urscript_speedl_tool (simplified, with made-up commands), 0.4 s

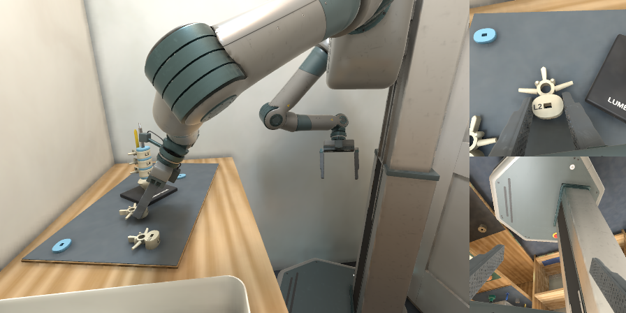R 462 425 981, -10 85 -52, 92 -12 -37, 128. L -280 351 604, -54 84 -5, -9 0 100, 44. Base. Camera 1192, -1 31 95, 100 2 0

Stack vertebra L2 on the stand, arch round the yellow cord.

right: speedl(in_tool([0.000, 0.000, 0.000, 0.00, 0.00, 0.00]), a=5)
right: rq_move(0)
left: speedl(in_tool([0.132, 0.066, -0.174, -0.22, 0.01, 0.31]), a=5)
left: rq_move(187)
set_base([0.000, 0.000, 0.000])
